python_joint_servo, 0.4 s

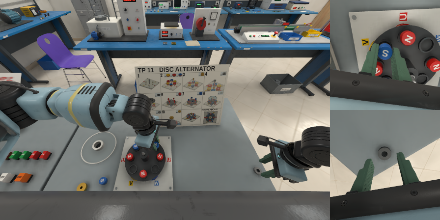R joints 94 92 -90 139 74 -76 -18, 294 -379 48, 0 0 -100, 92 -38 0, 42. L joints 111 28 -97 119 84 -74 -13, 377 40 73, -5 -17 -98, -97 26 1, 23. Torso joints 414. Base. Head 0 50. Camera 187 0 517, 64 0 -77, 0 -100 0
right.servo_j([1.645, 1.599, -1.565, 2.428, 1.293, -1.324, -0.315])
right.gripper.move(0.042)
left.servo_j([1.930, 0.483, -1.695, 2.076, 1.465, -1.297, -0.234])
left.gripper.move(0.023)
torso.move(0.414)
base.move(0.000, 0.000, 0.000)
head.move(0.000, 0.871)

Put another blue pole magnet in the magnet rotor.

left.servo_j([1.910, 0.481, -1.709, 2.068, 1.438, -1.284, -0.237])
left.gripper.move(0.014)
